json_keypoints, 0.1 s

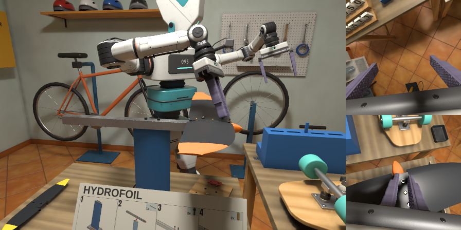R 615 -227 419, 48 1 -88, 36 -91 18, 21. L 458 392 483, 34 8 -94, -80 -50 -33, 128. Base. Camera 1020 -719 588, -77 57 -27, 59 81 1
{"right": {"points": [557.3, -229.0, 524.7, 607.5, -208.7, 415.7, 622.3, -246.0, 423.2]}, "left": {"points": [416.8, 383.2, 595.4, 398.4, 355.4, 458.5, 516.8, 429.5, 507.5]}, "base": [0.0, 0.0, 0.000]}

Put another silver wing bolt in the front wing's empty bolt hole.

{"right": {"points": [568.7, -227.6, 528.3, 600.7, -212.0, 411.9, 628.2, -240.2, 422.8]}, "left": {"points": [416.8, 383.2, 595.5, 398.3, 355.3, 458.5, 516.7, 429.4, 507.5]}, "base": [0.1, 0.0, 0.000]}
